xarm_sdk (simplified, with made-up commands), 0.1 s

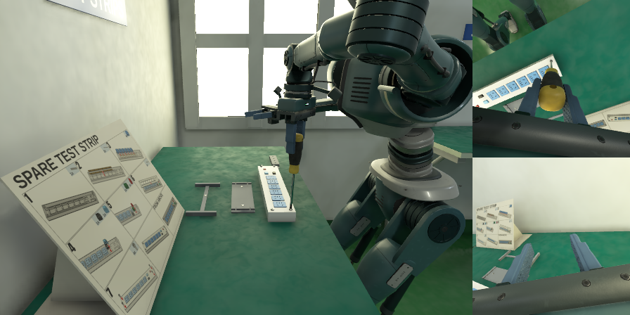R 397 -295 205, 90 44 -6, 44 -90 -2, 58. L 312 152 201, 1 1 -100, 61 79 1, 32. Base. Camera 453 887 402, 0 -96 -30, -100 0 0
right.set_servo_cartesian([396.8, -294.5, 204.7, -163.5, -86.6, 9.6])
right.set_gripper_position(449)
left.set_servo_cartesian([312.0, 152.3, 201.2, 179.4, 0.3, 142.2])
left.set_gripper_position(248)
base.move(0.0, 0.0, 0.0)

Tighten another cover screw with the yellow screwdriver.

right.set_servo_cartesian([397.0, -294.5, 204.5, -163.6, -86.6, 9.6])
left.set_servo_cartesian([312.4, 152.6, 204.2, 179.4, 0.0, 137.9])
left.set_gripper_position(1)
